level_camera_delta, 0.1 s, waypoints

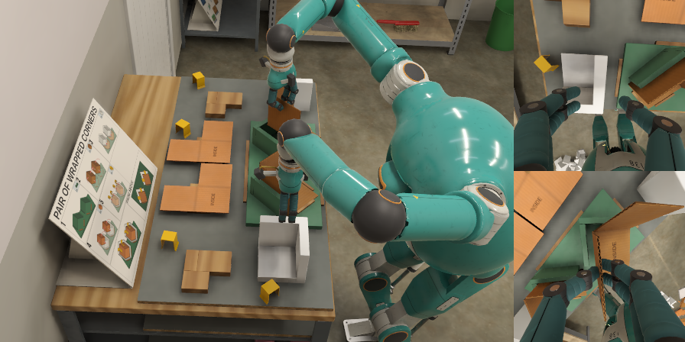R 110 1012 1260, 9 99 9, 72 -13 69, 0, tips 0 -7 144, 12 6 146, -12 7 146. L 113 1046 910, 0 100 0, 2 0 100, 55, tips 0 37 145, 12 -35 147, -12 -35 146. Base. Camera 1228, 3 71 70, 100 -4 0

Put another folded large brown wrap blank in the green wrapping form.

R494508500499501500500t500528483i500472483m500475486 L500500500500500500499t500500500i500500500m500500500 B500500500
